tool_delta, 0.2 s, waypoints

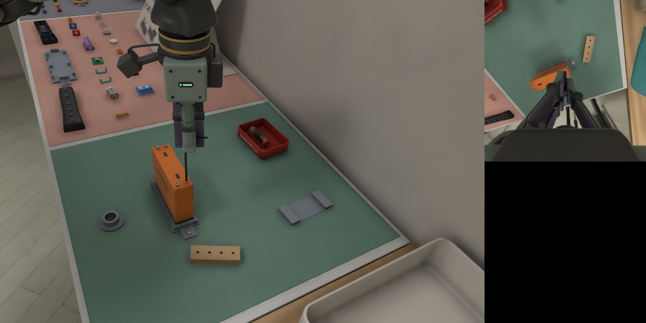R -50 357 442, 2 100 0, 10 0 -99, 2. Base. Camera 551, 6 66 75, 100 -9 0

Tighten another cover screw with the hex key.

R500499493500500466498 B500500500
